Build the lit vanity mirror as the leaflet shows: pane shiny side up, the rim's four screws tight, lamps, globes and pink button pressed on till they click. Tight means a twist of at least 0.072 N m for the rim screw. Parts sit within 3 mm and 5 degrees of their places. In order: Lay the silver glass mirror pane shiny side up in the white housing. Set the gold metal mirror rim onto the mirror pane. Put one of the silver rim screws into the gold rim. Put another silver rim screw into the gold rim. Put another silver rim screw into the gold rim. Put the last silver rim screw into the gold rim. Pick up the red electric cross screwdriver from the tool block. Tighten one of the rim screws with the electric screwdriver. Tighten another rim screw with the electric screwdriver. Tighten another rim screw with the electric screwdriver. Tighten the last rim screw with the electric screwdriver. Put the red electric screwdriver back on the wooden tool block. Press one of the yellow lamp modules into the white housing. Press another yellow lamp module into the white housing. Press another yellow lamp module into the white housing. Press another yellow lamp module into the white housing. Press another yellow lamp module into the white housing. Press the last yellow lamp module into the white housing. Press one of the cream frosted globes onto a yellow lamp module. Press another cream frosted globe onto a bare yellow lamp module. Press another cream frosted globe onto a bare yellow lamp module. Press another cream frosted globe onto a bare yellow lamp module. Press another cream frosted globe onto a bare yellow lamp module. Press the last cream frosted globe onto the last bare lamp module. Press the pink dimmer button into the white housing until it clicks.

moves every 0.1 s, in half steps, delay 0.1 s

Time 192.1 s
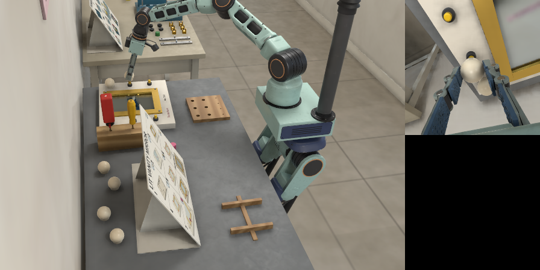C537 R430763701472596500502500400042e533672683

R500526500
R500524500
R500522500
R500522500
R500522500
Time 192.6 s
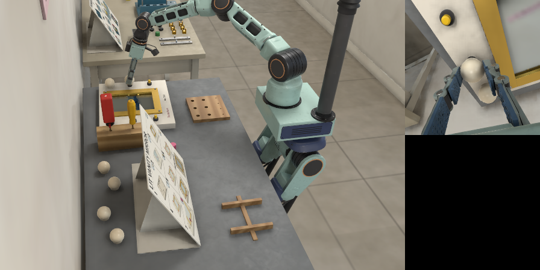C537 R430769701473596500502500400042e532675683

R500520500
R500514502
hold
R500506502
R500500502
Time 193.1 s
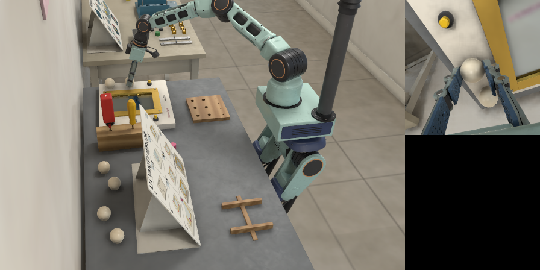C537 R430770701472596500502500400042e532676684

R500498502
hold
hold
R498498502500500500517
R498500502
hold
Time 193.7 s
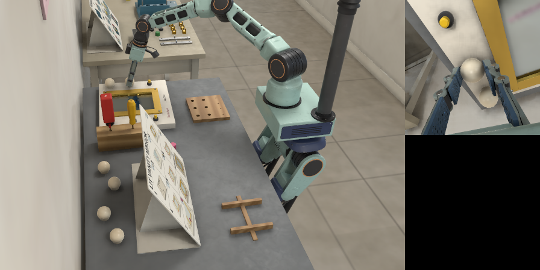C537 R430770701472596500502501400049e531676683

hold
hold
hold
hold
R500482500
R500464500
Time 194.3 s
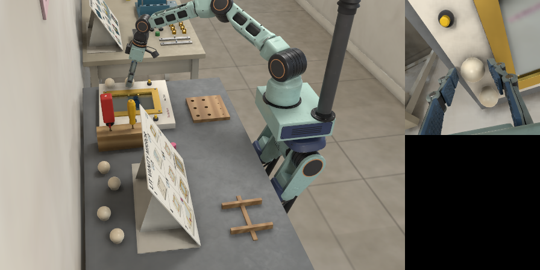C537 R430769701473596500502500400059e531675683

R502454498
R502452498498498500500
R500438500500492500500
R500420500500488500500e508478497
R500406498500486500500e509478495
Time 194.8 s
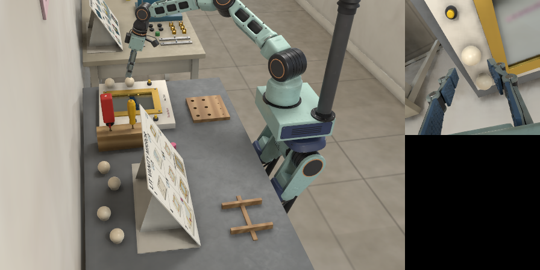C537 R430753701472596499507500400059e534668682

R500398498498484500500
R499392490498482500500
R499398478500480500503
R496408455500478498500
R494424430500478498500
